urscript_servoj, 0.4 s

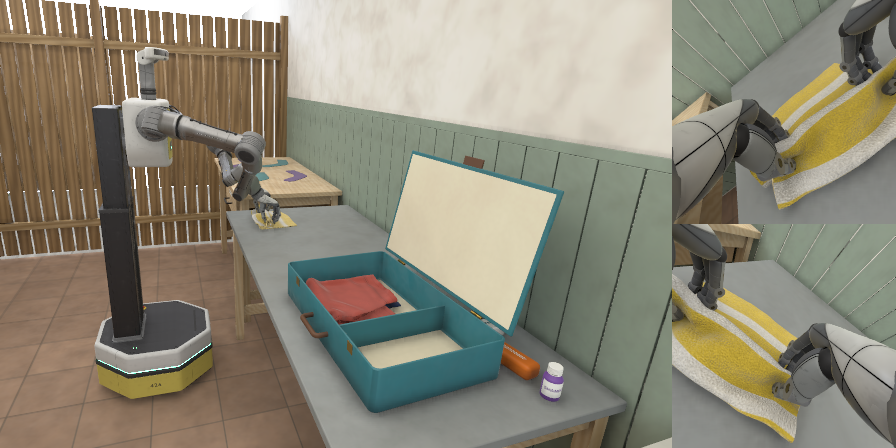R joints 73 41 -118 110 12 -57 122, 571 -81 30, -1 5 -100, 99 12 0, 17, tips 16 33 134, 25 66 135, 7 67 135, -11 65 132. L joints 52 44 -93 111 12 -65 100, 566 92 29, -1 -5 -100, -100 9 0, 16, tips 16 -33 135, 25 -65 136, 6 -66 136, -12 -67 132. Torso joints 791. Base. Camera 185 -2140 685, 32 90 -30, 95 -32 5
servoj([1.2682, 0.7104, -2.0569, 1.9186, 0.2018, -0.9910, 2.1297]) # right
rq_move(213) # right
set_thumb([0.016, 0.033, 0.134]) # right
set_index([0.025, 0.066, 0.135]) # right
set_middle([0.007, 0.067, 0.135]) # right
set_ring([-0.011, 0.065, 0.132]) # right
servoj([0.9140, 0.7613, -1.6221, 1.9415, 0.2015, -1.1421, 1.7436]) # left
rq_move(216) # left
set_thumb([0.016, -0.033, 0.135]) # left
set_index([0.025, -0.065, 0.136]) # left
set_middle([0.006, -0.066, 0.136]) # left
set_ring([-0.012, -0.067, 0.132]) # left
set_torso([0.791])
set_base([0.000, 0.000, 0.0000])

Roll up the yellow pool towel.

servoj([1.2674, 0.7100, -2.0553, 1.9176, 0.2009, -0.9902, 2.1302]) # right
rq_move(255) # right
set_thumb([0.022, 0.076, 0.113]) # right
set_index([0.022, 0.042, 0.125]) # right
set_middle([0.006, 0.054, 0.129]) # right
set_ring([-0.011, 0.063, 0.132]) # right
servoj([0.9127, 0.7620, -1.6220, 1.9393, 0.2003, -1.1381, 1.7431]) # left
rq_move(255) # left
set_thumb([0.020, -0.064, 0.123]) # left
set_index([0.022, -0.046, 0.129]) # left
set_middle([0.006, -0.055, 0.132]) # left
set_ring([-0.012, -0.057, 0.131]) # left
set_base([0.000, 0.000, 0.0001])
